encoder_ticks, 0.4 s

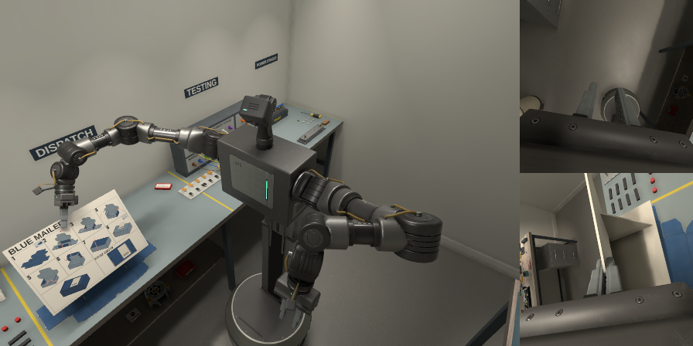R joints 107 60 -111 66 -48 31 116, 669 -502 373, 51 43 -75, 3 -87 -49, 3. L joints 141 61 -124 132 -78 10 160, 437 393 412, 28 1 -96, 4 -100 0, 30. Torso joints 915. Base. Camera 799 584 1231, -61 -50 -61, -63 78 0
3264,2730,785,2802,1500,2397,3368,3,3652,2740,642,3552,1161,2160,3866,30,915,0,0,2048

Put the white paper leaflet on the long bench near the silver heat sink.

3338,2796,800,3033,1444,2394,3374,4,3653,2740,642,3552,1161,2161,3866,30,915,0,0,2048
